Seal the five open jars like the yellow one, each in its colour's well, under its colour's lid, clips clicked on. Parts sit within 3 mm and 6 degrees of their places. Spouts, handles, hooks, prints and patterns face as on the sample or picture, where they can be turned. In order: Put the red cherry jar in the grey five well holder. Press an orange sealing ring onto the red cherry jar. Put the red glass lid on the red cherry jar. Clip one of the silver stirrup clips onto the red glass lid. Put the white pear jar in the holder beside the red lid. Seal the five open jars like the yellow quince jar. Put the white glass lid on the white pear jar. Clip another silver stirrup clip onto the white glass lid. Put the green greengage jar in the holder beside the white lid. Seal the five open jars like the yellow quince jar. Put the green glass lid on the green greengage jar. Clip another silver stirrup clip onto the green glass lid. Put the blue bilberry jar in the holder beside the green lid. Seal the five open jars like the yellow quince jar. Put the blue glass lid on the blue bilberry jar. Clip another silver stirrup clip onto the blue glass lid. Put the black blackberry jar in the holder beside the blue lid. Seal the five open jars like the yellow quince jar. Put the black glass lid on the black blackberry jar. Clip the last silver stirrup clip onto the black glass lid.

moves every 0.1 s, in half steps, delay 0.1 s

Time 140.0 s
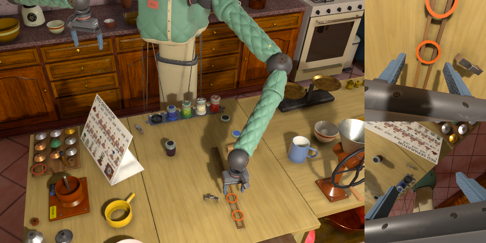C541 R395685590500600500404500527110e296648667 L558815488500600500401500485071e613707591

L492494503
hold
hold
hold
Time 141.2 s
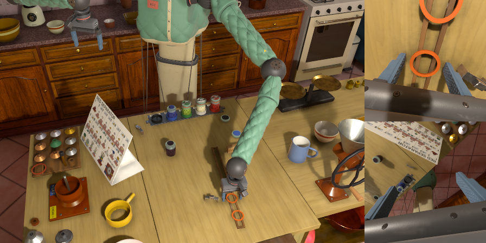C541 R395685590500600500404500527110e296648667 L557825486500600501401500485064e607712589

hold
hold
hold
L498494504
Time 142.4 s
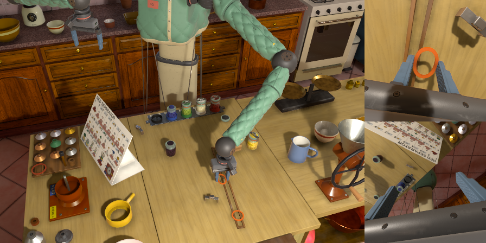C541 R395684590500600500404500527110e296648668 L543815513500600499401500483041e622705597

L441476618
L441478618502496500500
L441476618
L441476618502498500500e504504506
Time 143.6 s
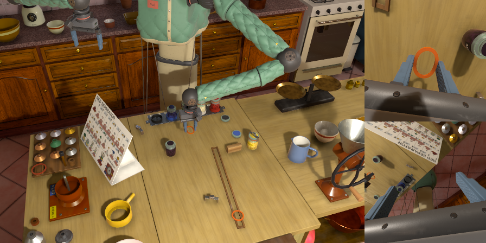C541 R394685590500600500404500527110e296648667 L508802583500600500403500476041e628709605

L443476616500496500500e463540487
L443478616e457548487
L443478616500498500500e449552486
L443478614500498500500e443558488
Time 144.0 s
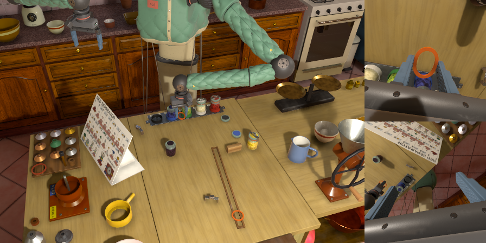C541 R394685590500600500404500527110e296648667 L495796610500600500403500474041e618720603

L448488606e440560492
L455500593502498500500e442558496
L471514562e460542499
L485524535500498500500e476528502
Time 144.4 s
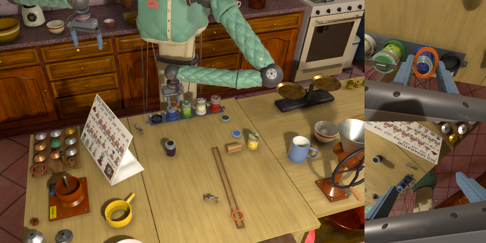C541 R394685590500600500404500527110e296648667 L485796628500600500404500473041e608731603

L497516514
hold
hold
hold
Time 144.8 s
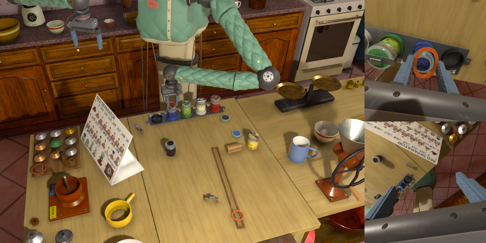C541 R394685590500600500404500527110e296648667 L485799630500600500404500472041e607733603

hold
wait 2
L504500500
hold
L504498502
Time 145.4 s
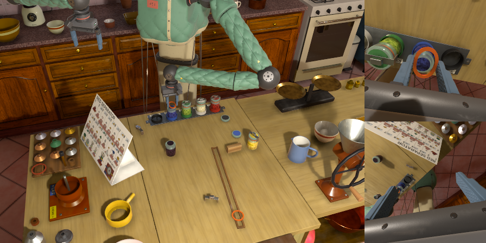C541 R394685590500600500404500527110e296648667 L485799629500600500404500472041e607733603

hold
L502498502
hold
L497506516
L493514534
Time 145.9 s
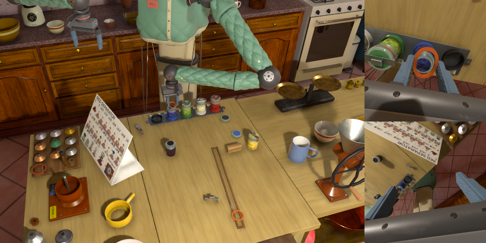C541 R394685590500600500404500527110e296648667 L485799630500600500404500472041e607733604

L493524534
L496532522
L499524508
L500512504500500502521
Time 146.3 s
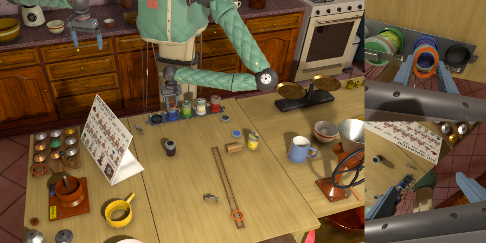C541 R394685590500600500404500527110e296648667 L484805635500600500404500472041e605738606

hold
L502500502500500500500
hold
hold
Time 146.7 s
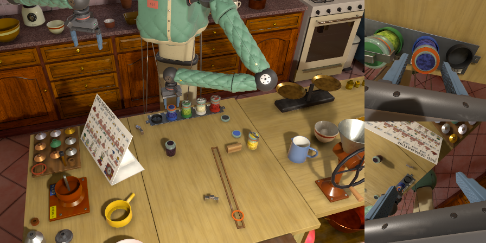C541 R394685590500600500404500527110e296648667 L484806635500600500404500472062e605738606

hold
L502480502
L506458500e503480484
L523438492e519462481
L545430483e545444489
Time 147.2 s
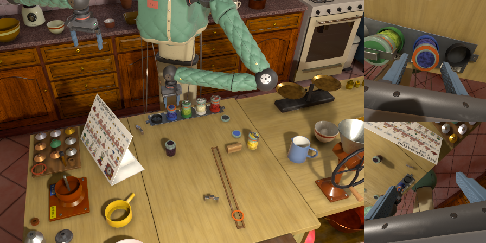C541 R394685590500600500404500527110e296648667 L484800635500600500404500472062e607734604

L578456472e581426512
L605490460500500500509e610412534
L620518457e613410551
L622528455e606408556
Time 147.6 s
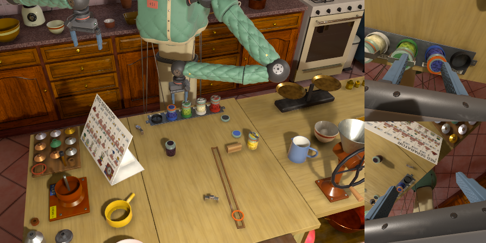C541 R394685590500600500404500527110e296648667 L498793629500600500404500472062e621722608

L620532453e592410557
L614532454e578416554
L612530456e568420551
L614530454
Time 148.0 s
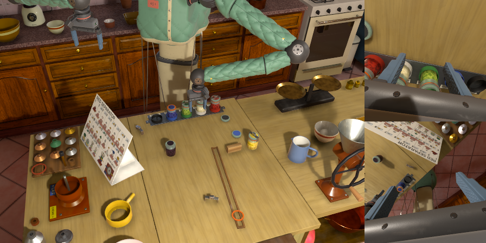C541 R395684590500600500404500527110e296648667 L527801618500600500404500472071e646699624

L616530454
L616530454
L611530458
L611530458
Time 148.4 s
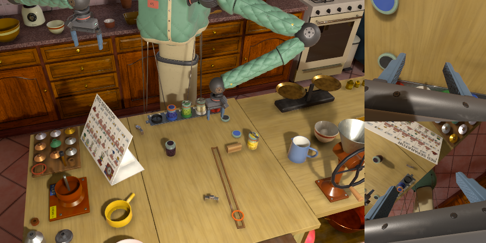C541 R395684590500600500404500527110e296648667 L551808608500600500404500472071e656685635

L605526460
L591522463
L564516475
L543510485
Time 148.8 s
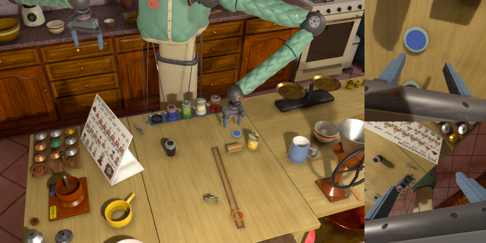C541 R395684590500600500404500527110e296648667 L572814599500600500404500472071e660677641

L520502495
L506498500
hold
hold
hold
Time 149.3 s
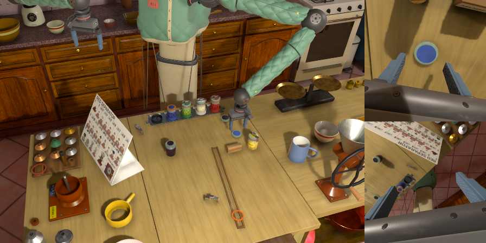C541 R395685590500600500404500527110e296648667 L576815598500600500404500472071e660676641

hold
L496498504
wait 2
L498496502
hold
L498500502
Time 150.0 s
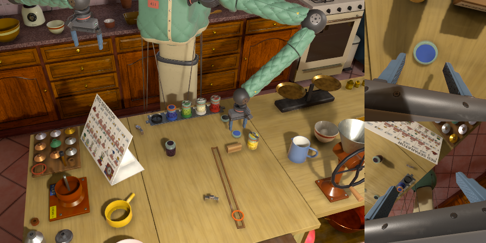C541 R395685590500600500404500527110e296648667 L575815598500600500404500472071e660677641

L500518500
L502538498
L502546498
L498542500500500500460e484530475
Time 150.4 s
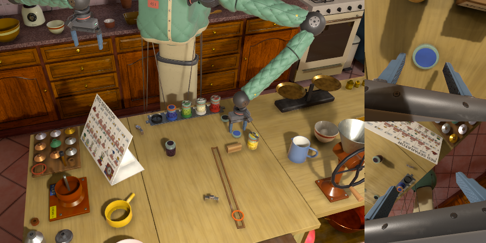C541 R395684590500600500404500527110e296648667 L576822597500600500404500472071e659681639

L500524502500500500460
L498506502498500500460
L500498504498500500460
L498498504500500500490
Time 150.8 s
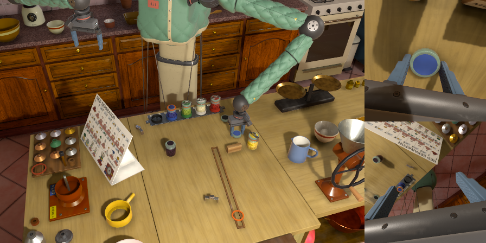C541 R395685590500600500404500527110e296648667 L576825597500600500404500472053e658682637

L500498502500500500490
L498494502500500500490
L496480504
L485462507
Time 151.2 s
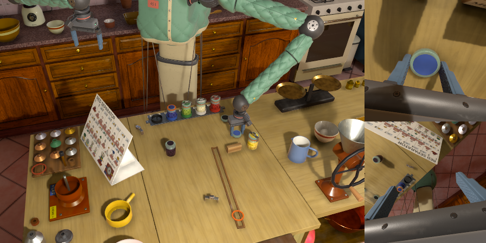C541 R395685590500600500404500527110e296648667 L576824597500600500404500472053e658682638

L461448515
L434440525
L407442535
L393450540
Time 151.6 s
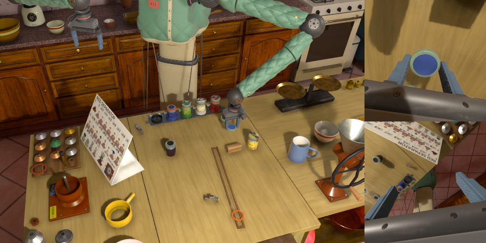C541 R395684590500600500404500527110e296648667 L563813602500600500404500472053e658682637

L384456544
L385458542e460556447
L380458543
L383458541
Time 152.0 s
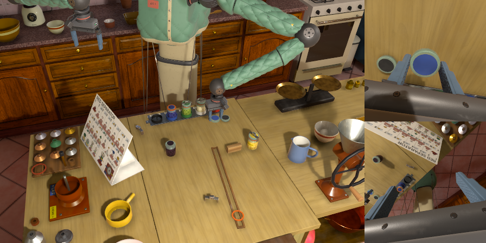C541 R395685590500600500404500527110e296648667 L539804610500600500404500472053e650693628

L382458545
L382456545e425578434
L386458544e417574432
L385458542e407578431
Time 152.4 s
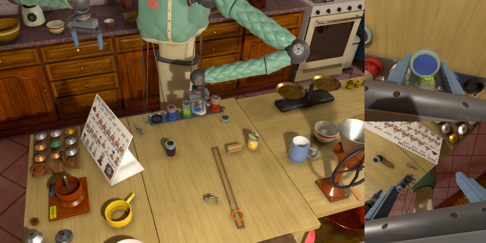C541 R395684590500600500404500527110e296648667 L515796619500600500404500472053e636708615

L385460542e395580434
L384466544e384582437
L403496537e395574454
L422524530e412566471
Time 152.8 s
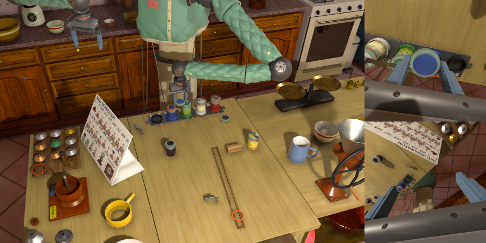C541 R394685590500600500404500527110e297648667 L494790626500600500404500472053e619721605

L452538521e445546488
L483534511
L500522504
hold
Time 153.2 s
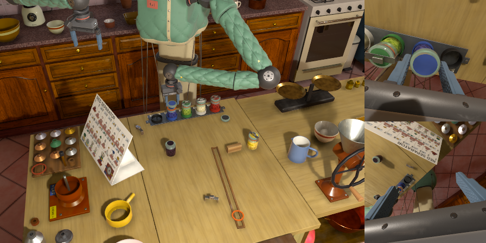C541 R394685590500600500404500527110e296648667 L485798629500600500404500472053e607732603

hold
L502498500
hold
hold
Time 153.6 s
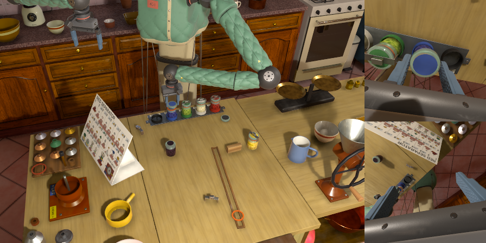C541 R394685590500600500404500527110e296648667 L485798629500600500404500472053e607732603

L502498502
L504498502
hold
hold
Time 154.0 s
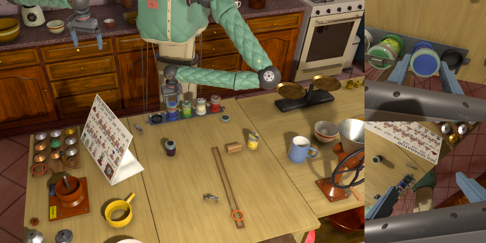C541 R394685590500600500404500527110e296648667 L485798629500600500404500472053e608732603

hold
hold
L497508518
L492520533
L493530534
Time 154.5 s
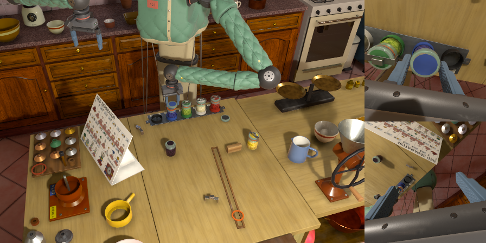C541 R394685590500600500404500527110e296648667 L485798630500600500404500472053e607733603

L497532520
L499522510
L500508504
L502500500
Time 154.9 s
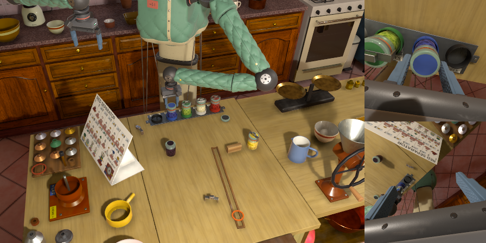C541 R394685590500600500404500527110e296648667 L484805635500600500404500472053e605738606

L502498500500500500514
hold
hold
hold
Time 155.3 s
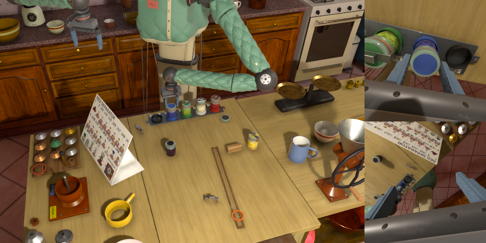C541 R394685590500600500404500527110e296648667 L484805635500600500404500472067e605738606

hold
hold
L502480500e497488488
L504460494e499478482
L510440475500502500500e510462477
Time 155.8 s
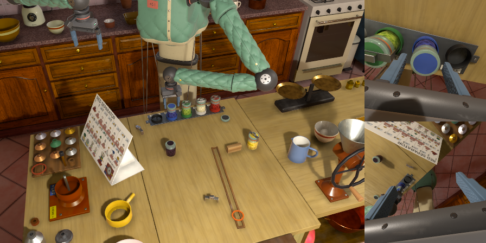C541 R394685590500600500404500527110e296648667 L484802634500600500404500472067e605735604

L520434449500504500500
L530454414500508500500
L538486391500510500469
L541506381500510500500e541436489
